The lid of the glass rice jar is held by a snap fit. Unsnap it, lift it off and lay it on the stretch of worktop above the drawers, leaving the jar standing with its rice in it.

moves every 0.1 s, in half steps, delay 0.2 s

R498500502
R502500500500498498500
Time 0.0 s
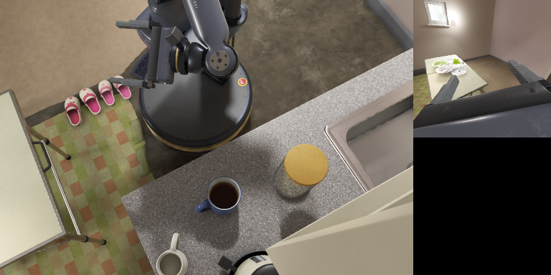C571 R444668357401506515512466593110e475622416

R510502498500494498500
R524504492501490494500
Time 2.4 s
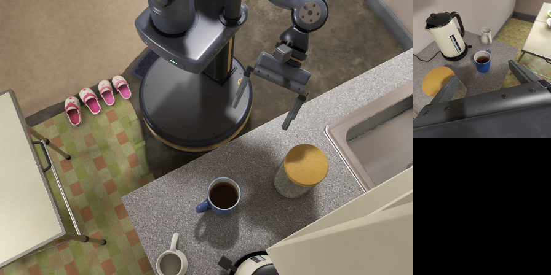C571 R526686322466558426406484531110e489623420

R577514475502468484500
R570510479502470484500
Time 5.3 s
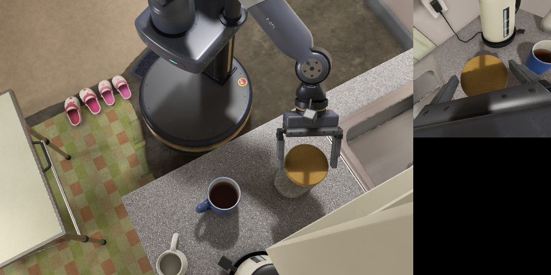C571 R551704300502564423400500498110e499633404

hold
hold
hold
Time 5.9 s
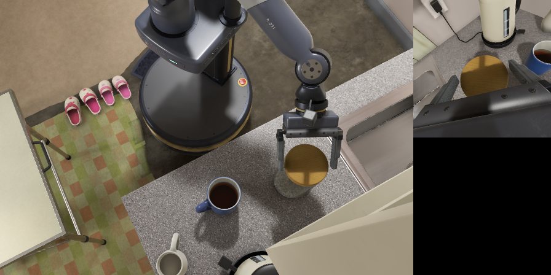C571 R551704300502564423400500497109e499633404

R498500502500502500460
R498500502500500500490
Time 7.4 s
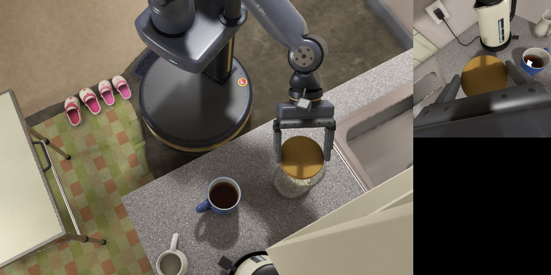C571 R545695303502564423400500497097e493628409

hold
R498498502
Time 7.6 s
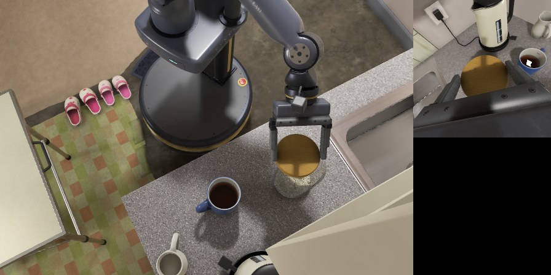C571 R544695303502564423400500497097e492628410

hold
R493498503
R485496506
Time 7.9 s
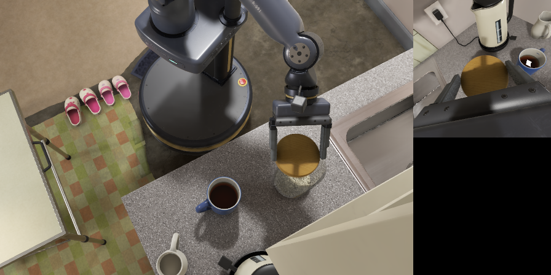C571 R544695303502564423400500497097e492628410

R468492513
R450490523
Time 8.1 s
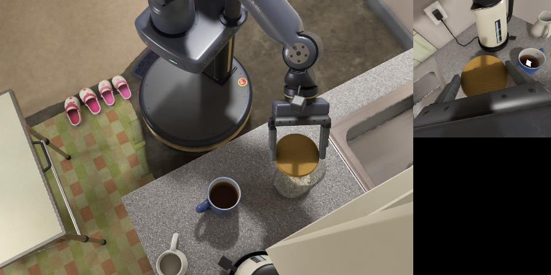C571 R542694304502564423400500497097e491627410

R433500530
R420516534
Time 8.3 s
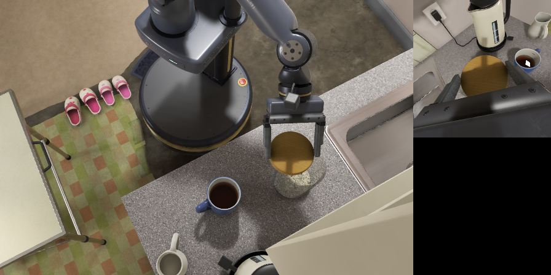C571 R537694306502564423400500497097e488625413

R422542530500498500500
R439568525
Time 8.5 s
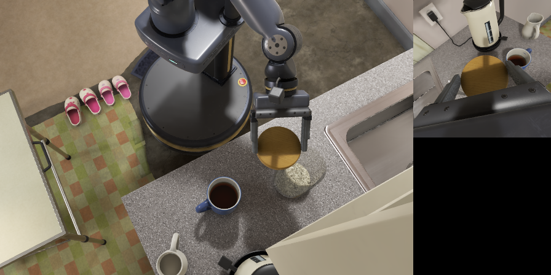C571 R527696310503564423400500497097e483623417

R461588516
R476598510
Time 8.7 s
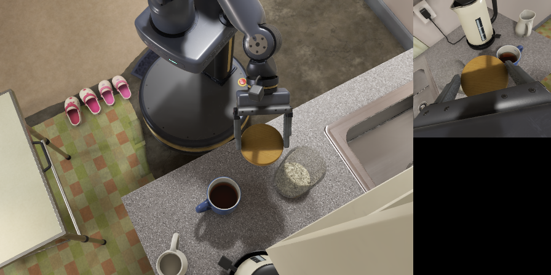C571 R522702312503564423400500496097e481622418

R483602507500498500500
R489600506
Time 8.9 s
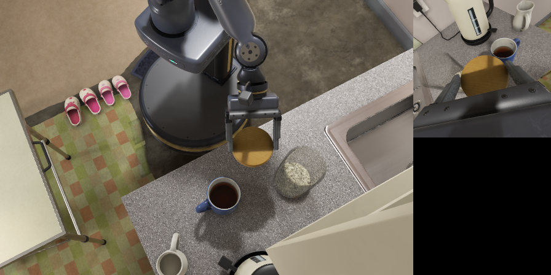C571 R519713313503564423400500496097e483623414

R493592505
R495578503
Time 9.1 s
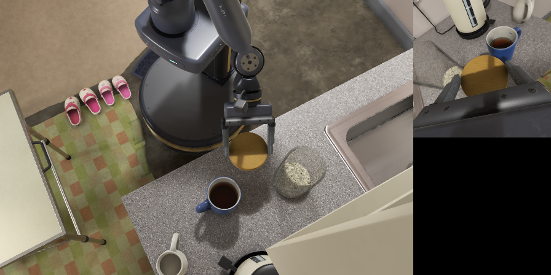C571 R518724314504564423400500495097e486626409

R496560501
R498542502
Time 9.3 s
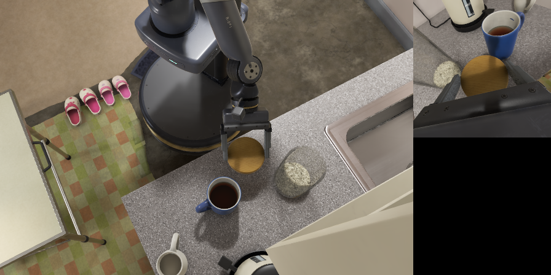C571 R518733314504564423400500495097e489629403

R500532502
R500522502
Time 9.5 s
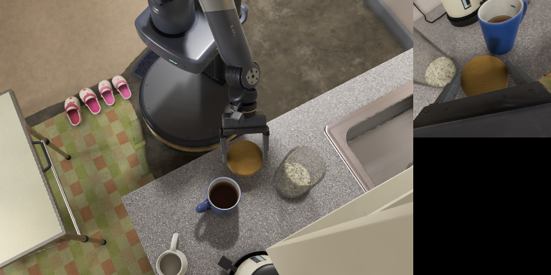C571 R518738314504564423400500495097e491632400

R498516502
R498512502
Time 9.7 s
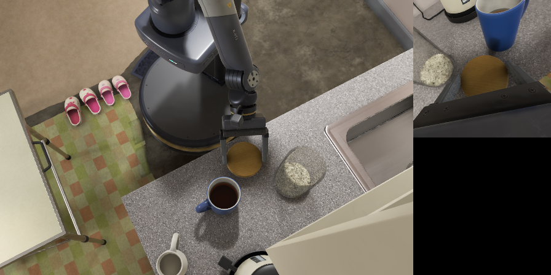C571 R518741314504564423400500495097e492633398

R498508500
hold
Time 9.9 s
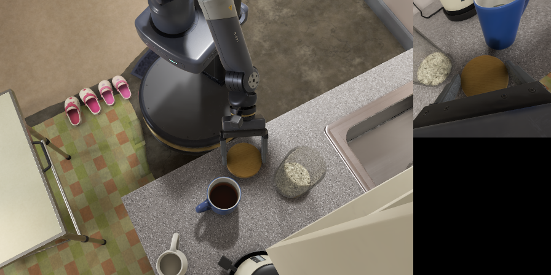C571 R518743314504563423400500495097e492634397

hold
R498506500500500500513
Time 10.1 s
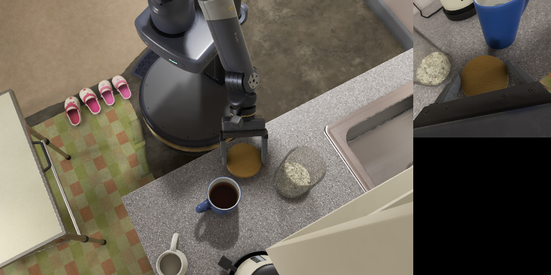C571 R518743314504563423400500495097e492634397

hold
hold
hold
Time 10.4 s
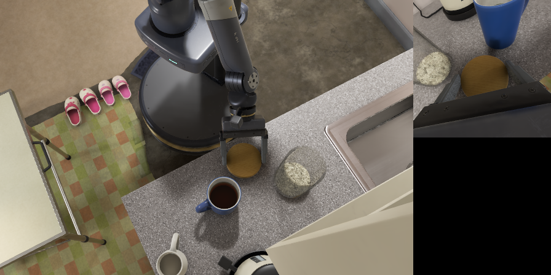C571 R518743314504564423400500495101e493634397

R499494504500500500500
R499488508
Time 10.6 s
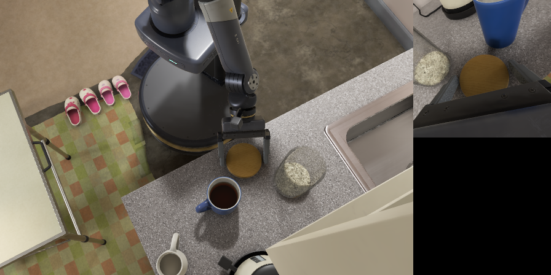C571 R518744314504564423400500495110e493635397

R498480516
R498462528
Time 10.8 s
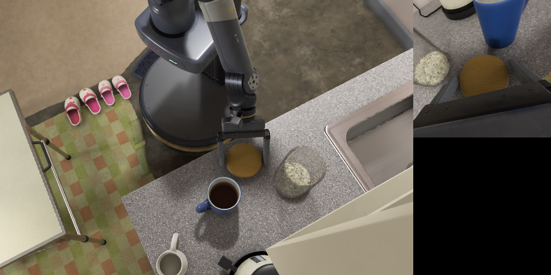C571 R518743314504564423400500495110e492634398

R498442538
R497426548
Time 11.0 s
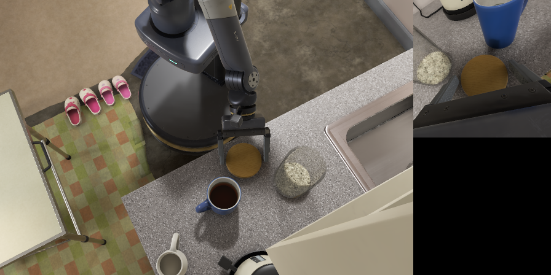C571 R518741316504564423400500495110e491631401

R496418552
R497424548
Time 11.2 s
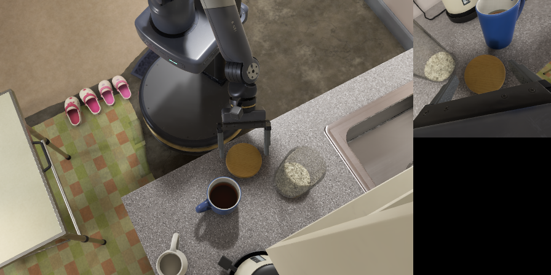C571 R518734320504564423400500495110e487626409

R498434540
R498454528
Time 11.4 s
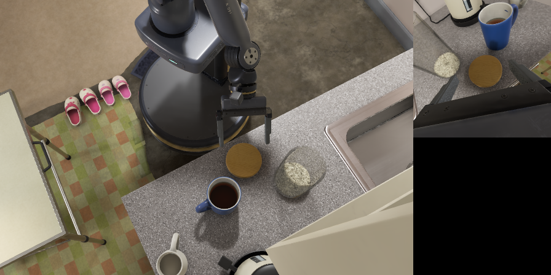C571 R517725326504564423400500495110e483622418

R497472518
hold
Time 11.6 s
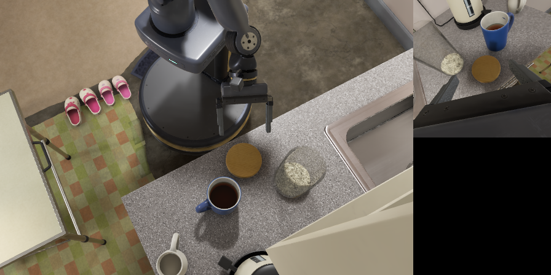C571 R517718330504564423400500495110e479620423

hold
R498500502
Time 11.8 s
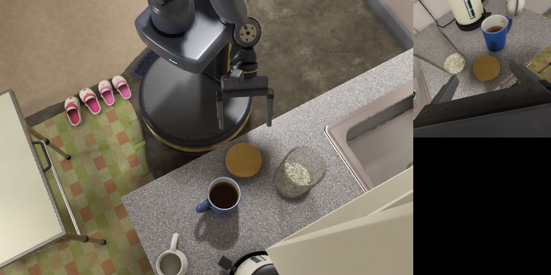C571 R517716331504564423400500495110e478620425

R498498502
hold
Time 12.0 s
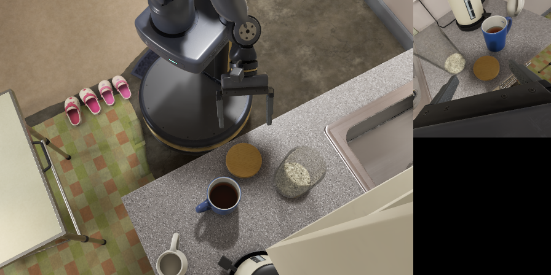C571 R517716331504564423400500495110e478620425

hold
hold
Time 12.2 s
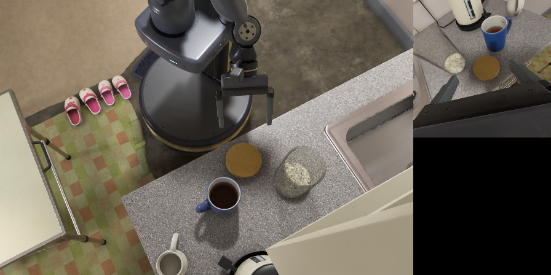C571 R517716331504564423400500495110e478620425

hold
hold
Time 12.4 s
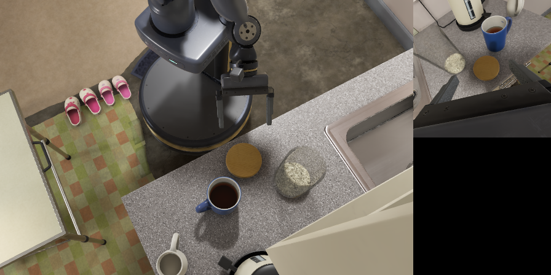C571 R517716331504564423400500495110e478620425

hold
hold
